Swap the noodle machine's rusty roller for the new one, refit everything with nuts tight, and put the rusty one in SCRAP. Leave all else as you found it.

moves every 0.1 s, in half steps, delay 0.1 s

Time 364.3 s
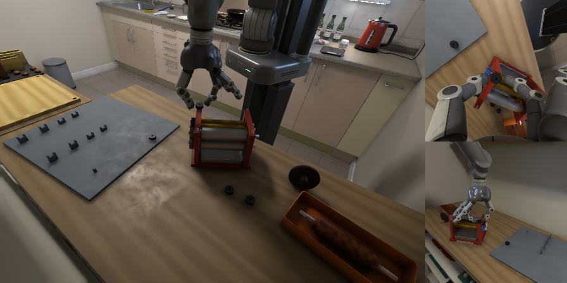C540 R495578392500600500588500548034t500470676i530623659m500528678r470625656e536445456

R500500500500480500500
hold
hold
hold
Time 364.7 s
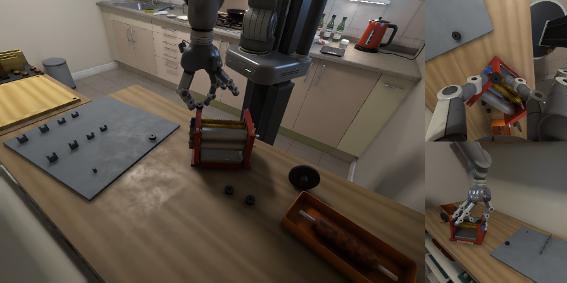C540 R495578392500600500581500559034t500470676i530623659m500528678r470625656e536445456

Rt500504500i500502498m500496500
Rt500505500m500495500
Rt500505500m500495500
Rt500505500m500495500
Rt500505500m500495500
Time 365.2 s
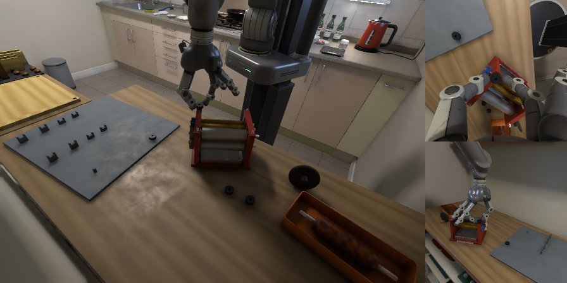C540 R495578392500600500581500559025t500474676i530622659m500523678r470625656e536445456

Rt500502500m500495500
Rt500509496i500501499m500485494r500497503
Rt500520491i500497502m500469485r500494505
Rt500528486i500494505m500458476r500493506
Rt500527487i500492506m500460477r500492506
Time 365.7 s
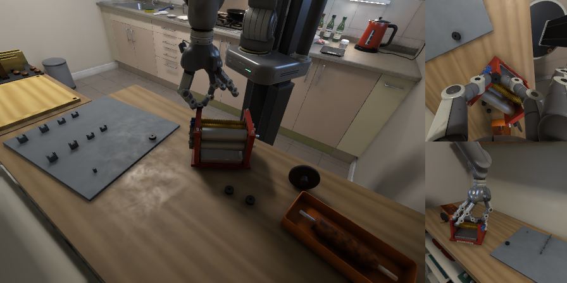C540 R495578392500600500581500559019t500478675i530618663m500520678r470621660e536445456

Rt500527488i500494504m500459477r500492506
Rt500522491i500495504m500466483r500492506
Rt500516494i500496502m500473488r500492505
Rt500514496i500506495m500477491r500509493
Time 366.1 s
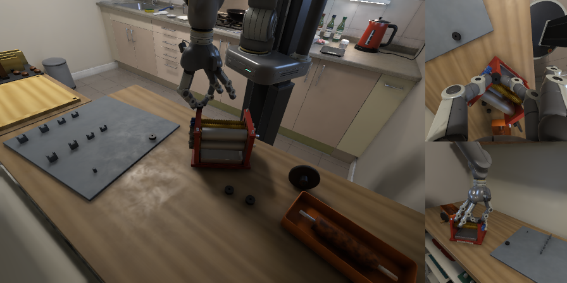C540 R495578392500600500581500559017t500478675i530607671m500519677r470612667e536445456

Rt500514495i500509493r500514489
Ri500514490r500512491
Ri500515488m500477490r500508494
hold
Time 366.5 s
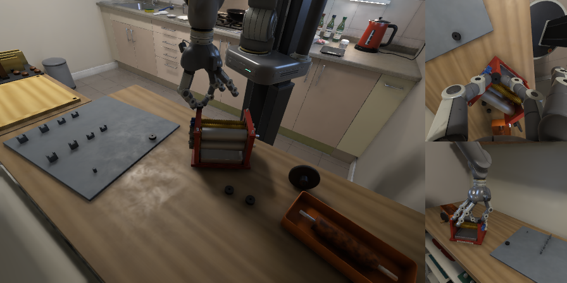C540 R495578392500600500581500559018t500478675i530618663m500520678r470623658e536445456

hold
Ri500505495
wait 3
R500500500501514498500
R500500500501532498500
R500502500500556500500
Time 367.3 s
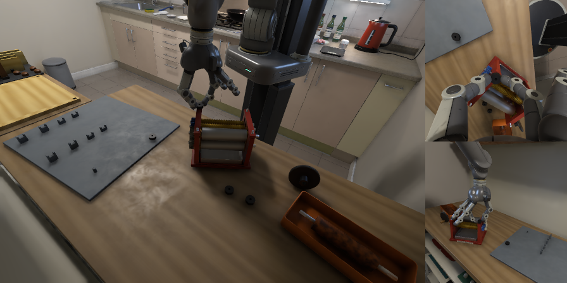C540 R495578392500600500583500555019t500478675i530623658m500520678r470626656e536445456

R500502500500574500500
R500500500500588500500
R498500499500594500500
R498500499500596500500
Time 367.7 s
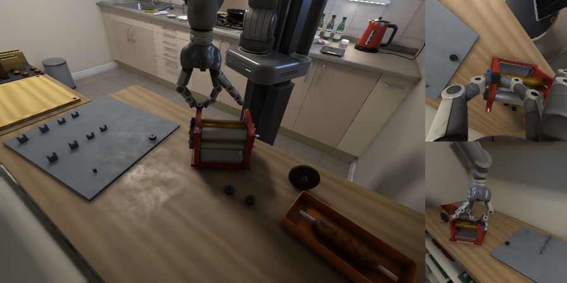C540 R495578392500600500600500504019t500478675i530623658m500520678r470626656e537445455

R498502499500598500500
R498502499500598500500
R497500501500598500500
R497500501500598500500
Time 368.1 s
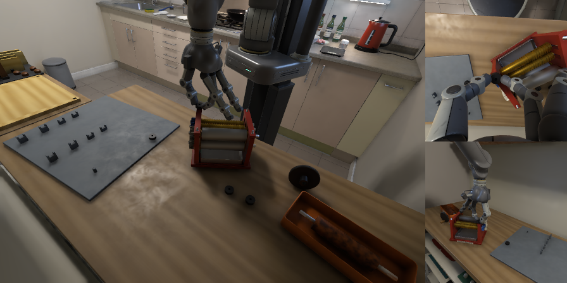C540 R495578392500600500575500434019t500478675i530623658m500520678r470626656e539445454

R497502501500598500500e516502490
R497502501500598500500
R499500502500596500500
R499500502500598500500
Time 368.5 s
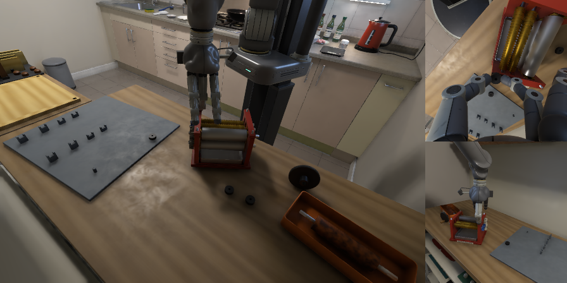C540 R495578392500600500509500400019t500478675i530623658m500520678r470626656e542446452

R499502502500598500500
R498502504500598500500
R498500504500598500500e518504489
R498502504500596500500
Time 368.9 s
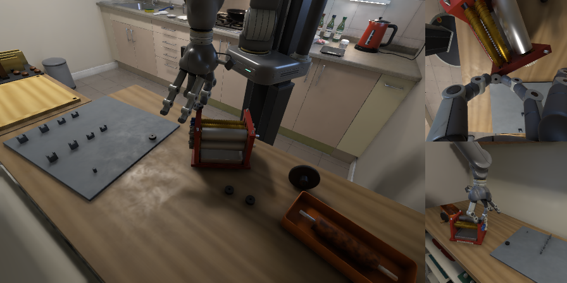C540 R495578391500600500438500422019t500478675i530624658m500520678r470626656e544446450

R499502502500596500500
R499502502502598501500
R501502503502598501500
R501502503500598500500e525506483
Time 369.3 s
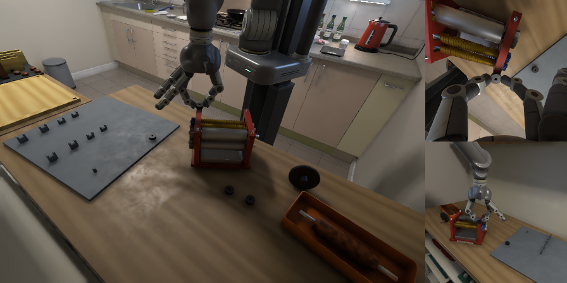C540 R494578391500600500401500486018t500478675i530624658m500520678r470626656e548447447

R501502503500598500500
R501502503500598500500
R501502503500596500500
R501502503500596500500e536516475
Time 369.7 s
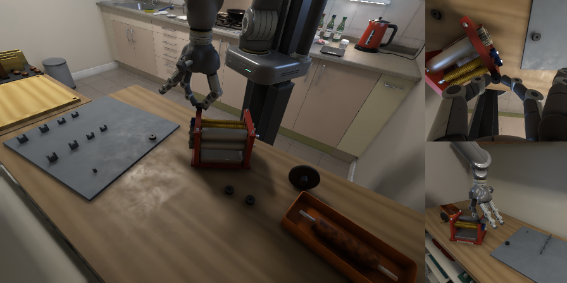C540 R494578392500600500419500559018t500478675i530624658m500520678r470626656e554449444

R501502503502598501500
R502502501502598501500
R502504501500596500500
R502504501500590500500
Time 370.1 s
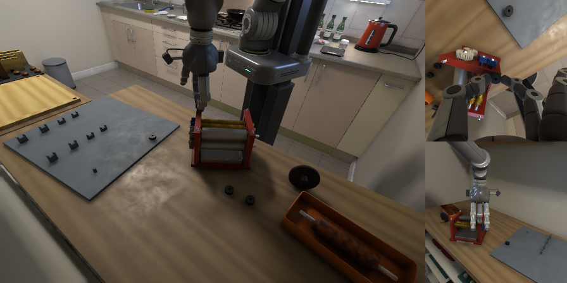C540 R494578392500600500482500598018t500478675i530624658m500520678r470626656e562453438

R502504501501582498500
R500504500501562498500
R500504500500540500500
R500502500500520500500
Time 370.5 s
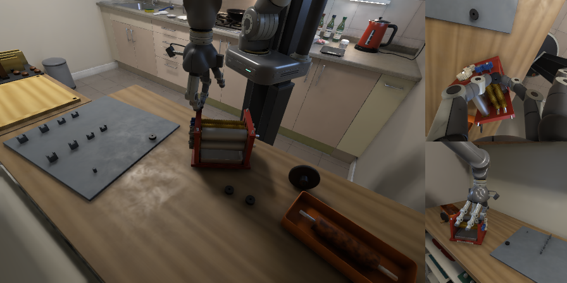C540 R495578392500600500541500591018t500478675i530624658m500519677r470626656e570458431

hold
hold
hold
R500504500502510501500
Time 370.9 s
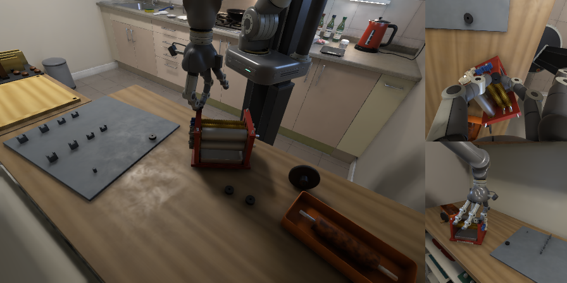C540 R495578392500600500549500587017t500478675i530624658m500519677r470626656e571459430

R500504500502518501500
R500502500500520500500
R500502500500518500500
R500504500500512500500
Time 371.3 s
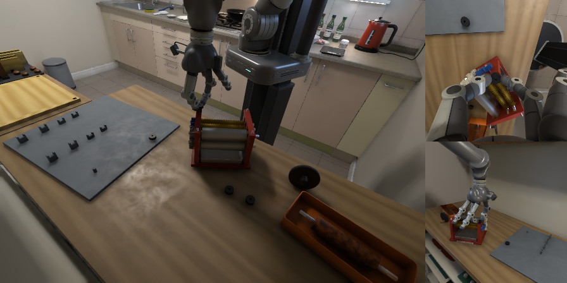C540 R495578392500600500558500581017t500478675i530624658m500519677r470626656e573461429

hold
hold
R500502500501510498500
R500502500501520498500
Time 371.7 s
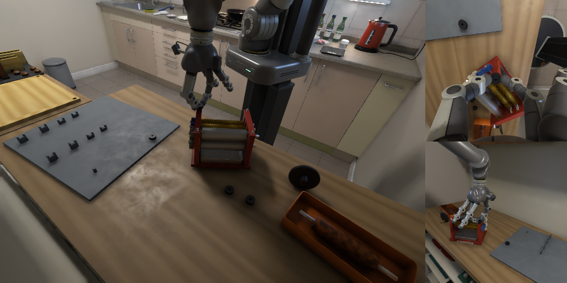C540 R495578392500600500562500578017t500478675i530624658m500519677r470626656e574461428

R500504500500524500500
R500504500500522500500
R500502500500514500500
hold
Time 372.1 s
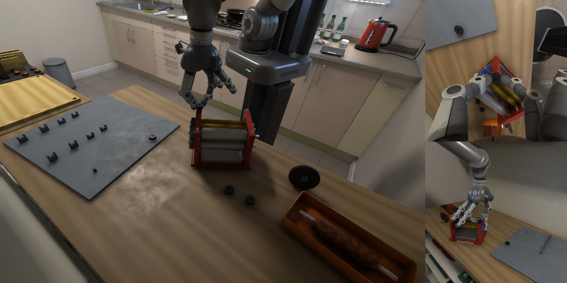C540 R495578392500600500573500568017t500479675i530624658m500519677r470626656e575464426

hold
Rt500510496i500503497m500483493
Rt500503499i500501499m500494498
Rt500499500i500501500m500501500
Rt500498500m500502500
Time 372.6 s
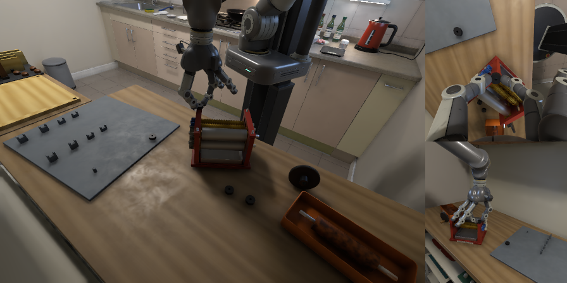C540 R495578392500600500575500566018t500478675i530623659m500520677r470626656e576464426

Rt500497500i500501499m500503500
Rt500496500i500500501m500504500
R500502500t500493500i500501500m500506500r500499501
Rt500494501
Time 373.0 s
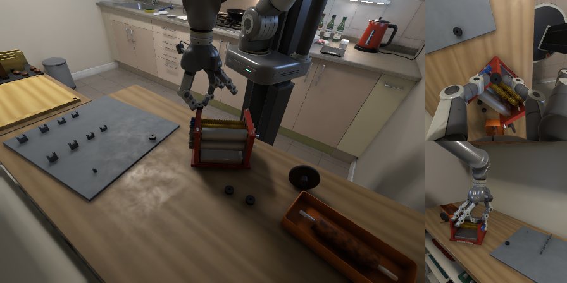C540 R495578392500600500575500566025t500474675i530624658m500523678r470626656e576464426

Rt500496501i500501499
hold
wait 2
R499486502
R496472500500494500500
